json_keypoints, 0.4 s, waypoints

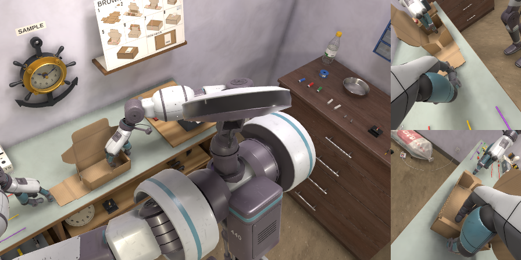R 606 18 25, -1 -7 -100, -4 100 -7, 25, tips 21 27 153, 22 90 154, 9 54 93. L 617 419 25, 0 15 -99, -2 99 15, 0, tips 44 -96 117, 40 -136 150, 8 -50 80. Base. Camera -292 508 1367, 47 -49 -74, -63 -77 11
{"right": {"points": [607.4, 27.4, 144.8, 607.1, -4.1, 26.8, 605.3, 40.9, 23.4], "thumb": [21.4, 26.6, 152.8], "index": [22.0, 90.0, 153.9], "middle": [8.6, 54.3, 93.0]}, "left": {"points": [617.0, 400.9, 144.1, 616.9, 428.9, 27.0, 617.3, 409.2, 24.0], "thumb": [44.0, -96.1, 116.9], "index": [39.7, -136.0, 149.6], "middle": [7.7, -50.0, 80.4]}, "base": [0.0, 0.0, 0.000]}

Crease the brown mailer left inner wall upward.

{"right": {"points": [606.0, 31.3, 128.6, 605.2, 3.9, 10.8, 604.0, 33.5, 7.7], "thumb": [22.4, 40.0, 151.0], "index": [23.1, 79.8, 152.7], "middle": [8.7, 53.8, 87.7]}, "left": {"points": [619.2, 394.6, 138.9, 618.8, 422.5, 21.7, 619.2, 402.7, 18.7], "thumb": [44.8, -96.0, 116.8], "index": [39.7, -136.4, 149.3], "middle": [7.7, -50.0, 80.3]}, "base": [0.1, 0.2, 0.000]}
